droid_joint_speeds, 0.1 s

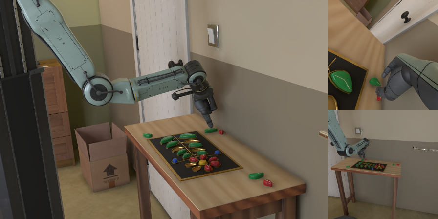R joints -51 21 79 33 -74 -84, 376 539 48, 26 19 -95, -60 80 0, 20, tips 19 29 149, 20 83 150, 8 53 90, -14 48 79. Torso joints 726. Base. Camera 1218 -773 575, -60 74 -29, 79 61 -7

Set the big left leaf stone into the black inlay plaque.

[-0.03, 0.03, -0.09, 0.00, 0.06, -0.01, 0.82, 0.000, 0.000, 0.000, 0.000, 0.000, 0.000, 0.000, 0.000, 0.000, 0.000, 0.000, 0.000, 0.000, 0.000, 0.000, 0.00]
